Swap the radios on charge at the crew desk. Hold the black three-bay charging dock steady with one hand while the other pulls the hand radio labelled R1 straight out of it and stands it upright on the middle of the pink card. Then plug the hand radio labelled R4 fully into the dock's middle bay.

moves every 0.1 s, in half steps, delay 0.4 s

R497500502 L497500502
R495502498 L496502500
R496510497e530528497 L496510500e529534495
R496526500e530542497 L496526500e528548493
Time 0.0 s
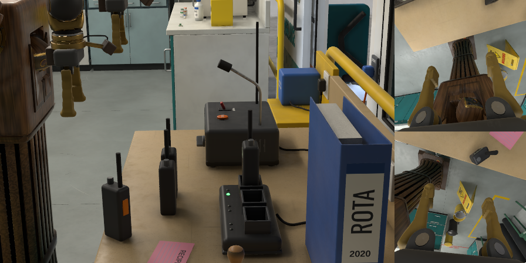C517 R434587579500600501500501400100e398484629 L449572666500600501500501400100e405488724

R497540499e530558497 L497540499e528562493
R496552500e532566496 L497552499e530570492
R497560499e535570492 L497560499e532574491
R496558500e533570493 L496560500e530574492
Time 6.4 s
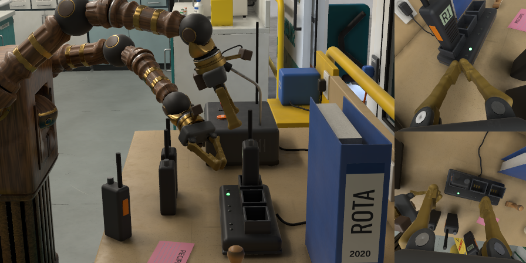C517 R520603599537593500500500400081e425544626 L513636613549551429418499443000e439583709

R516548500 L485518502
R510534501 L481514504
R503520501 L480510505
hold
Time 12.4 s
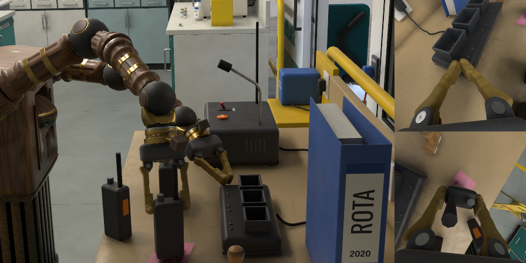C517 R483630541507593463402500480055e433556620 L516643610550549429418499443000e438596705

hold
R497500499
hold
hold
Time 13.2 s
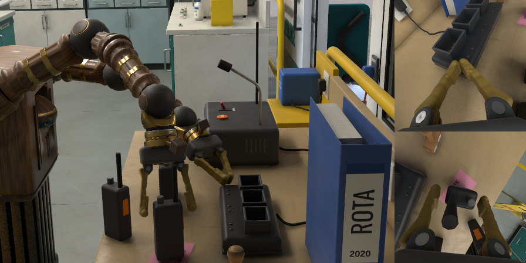C517 R483631541508593464402500480080e433556620 L516643610550549428418499443000e438596705

R486432574498502501500
R490450556e487488535
R493474529e489482492
Re490476457
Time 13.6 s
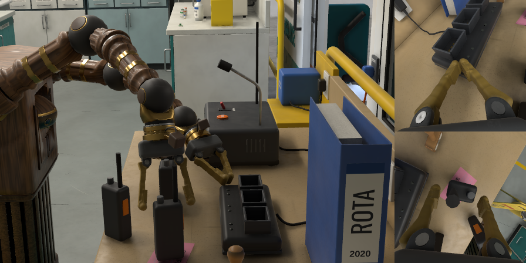C517 R482625547508593464402501480080e431553625 L516643610550549429418500443000e438596705

Re490476441
Re490480437
Re492486436
R501498502502502499504e495492441
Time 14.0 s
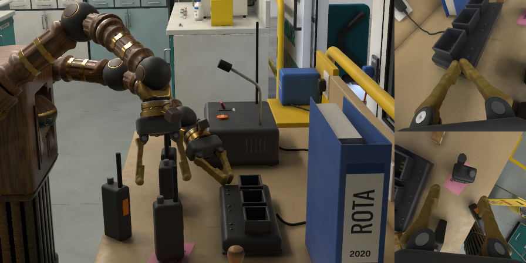C517 R481619554507593463402500481080e425545629 L516643610550549429418499443000e438596705

R499486523500514500500e506504478
R500472548497528499504
R498470563498540501500
R496474562498546501500
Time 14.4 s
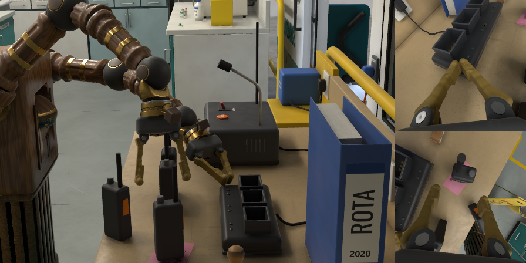C517 R481619554507593463402500481082e420538619 L516643610550549428418499443000e438596705

R486484549498548501500
R476488539497548502500
R461488529497548502500
R449490519498548501500e519524510
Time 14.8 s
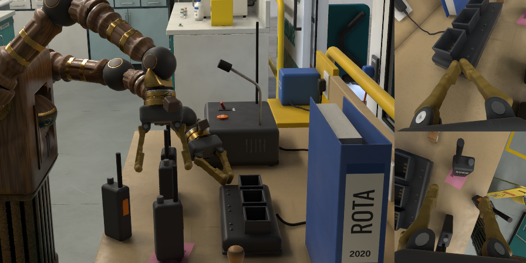C517 R481614563500592461400500501086e419538626 L516643610550549428418499443000e438596705

R441492513498548501500e510510494
R437494510498548501500e504500482
R439494509497546504500e507502484
R440492508497544504500e508504486
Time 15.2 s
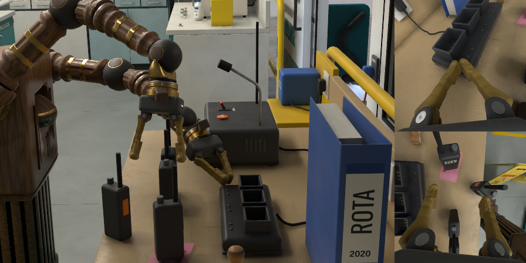C517 R475612569488591461405500530086e419540634 L516643610550549428418499443000e438596705

R451494507498536501500e512508484
R463496504498528501500e514510483
R479498503
hold
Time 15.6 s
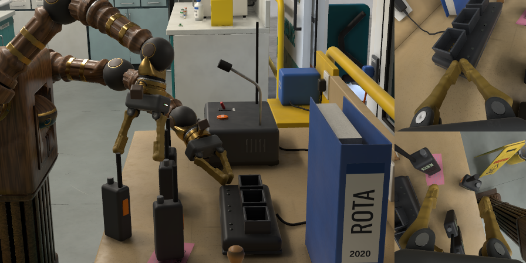C517 R463611570476591465418500558086e416537634 L516643610550549428418499443000e438596705

R496500500501502502500
hold
hold
hold
